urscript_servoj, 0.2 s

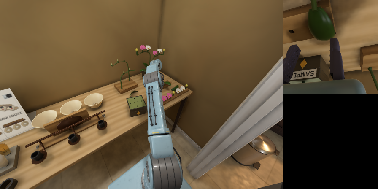R joints 30 65 -23 45 3 83 -71, 631 -429 96, 9 1 -100, 3 100 1, 54. Torso joints 480. Camera 9 136 696, 61 -43 -66, -58 -82 0
servoj([0.5259, 1.1417, -0.4088, 0.7814, 0.0548, 1.4444, -1.2346])
rq_move(64)
set_torso([0.480])

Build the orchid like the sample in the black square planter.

servoj([0.5264, 1.1374, -0.4081, 0.7878, 0.0578, 1.4378, -1.2339])
